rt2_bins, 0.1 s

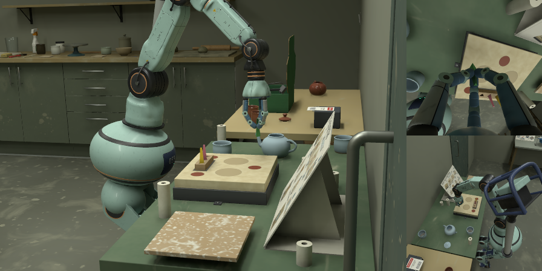R 411 -181 941, 4 -13 -99, -26 -96 11, 1, tips 0 -8 146, 7 4 146, -9 5 146. Base. Camera 681 -2031 1362, -24 94 -24, 97 24 -3

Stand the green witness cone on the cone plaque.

0 110 117 126 129 127 120 255 128 128 128 128 128 128 128 128 128 128 128 128
